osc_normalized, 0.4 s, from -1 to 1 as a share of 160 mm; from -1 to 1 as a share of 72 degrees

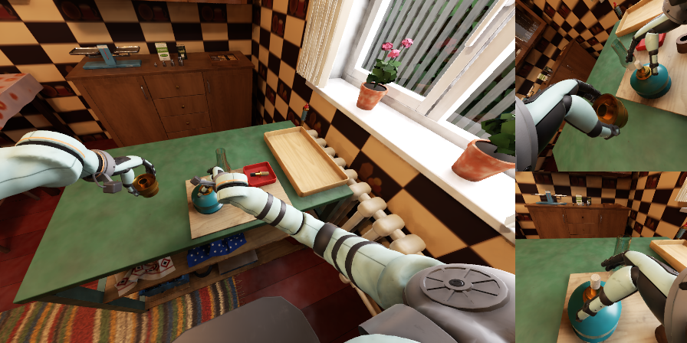R 545 -14 863, 31 59 -75, 88 -47 0, 81, tips 13 -11 103, 18 89 104, 3 90 105. L 525 140 943, 0 0 -100, -87 50 0, 51, tips 12 -7 105, 18 -71 105, 3 -70 106. Base. Camera 153 -38 1327, 62 -26 -74, -33 -94 5

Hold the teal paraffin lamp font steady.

[-0.008, -0.001, -0.047, 0.054, -0.064, -0.054, -1.00, 0.000, 0.000, 0.000, 0.000, 0.000, 0.000, 0.000, 0.000, 0.000, 0.000, 0.000, 0.000, 0.000, 0.000, 0.000, 0.11, 0.000, 0.000, 0.000, 0.000, 0.000, 0.000, 0.000, 0.000, 0.000, 0.000, 0.000, 0.000]
